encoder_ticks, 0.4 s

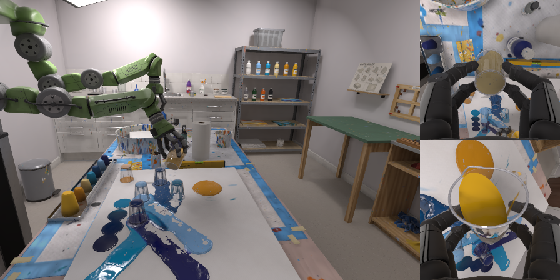R joints -18 15 56 26 127 90 -137, 695 -109 214, 46 -30 -83, 52 -67 53, 58, tips 19 -38 146, 18 36 146, -18 36 146, -18 -38 146. L joints 12 17 73 24 119 149 -73, 584 301 316, 0 0 -100, 100 0 0, 35, tips 18 25 146, 18 -25 146, -18 -23 146, -18 23 147. Torso joints 785. Base. Camera 695 -978 559, 15 94 -31, 99 -14 3
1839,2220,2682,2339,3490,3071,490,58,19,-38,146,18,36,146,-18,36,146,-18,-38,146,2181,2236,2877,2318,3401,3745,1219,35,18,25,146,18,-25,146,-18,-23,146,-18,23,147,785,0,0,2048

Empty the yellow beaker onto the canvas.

1845,2243,2672,2301,3480,3008,324,44,18,-28,145,18,21,143,-18,20,143,-18,-22,143,2181,2235,2878,2318,3401,3746,1218,19,19,18,144,18,-16,144,-17,-14,144,-17,16,145,786,0,0,2048
